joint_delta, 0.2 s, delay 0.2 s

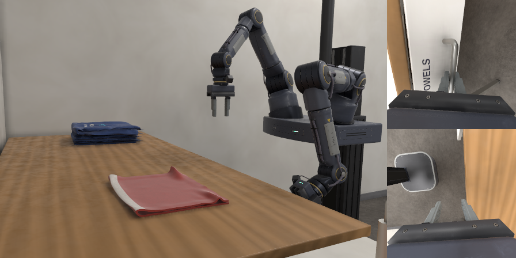R joints -29 37 -14 100 -14 50 -63, 455 -94 982, -1 0 -100, 100 -1 -1, 49. L joints 22 81 -30 99 -29 -68 -82, 487 377 696, 82 -1 -57, -57 0 -82, 12. Torso joints 569. Base. Camera 1153 1147 1086, -42 -90 -12, -91 42 1

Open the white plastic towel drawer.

L519506488542490446477488 B500500500
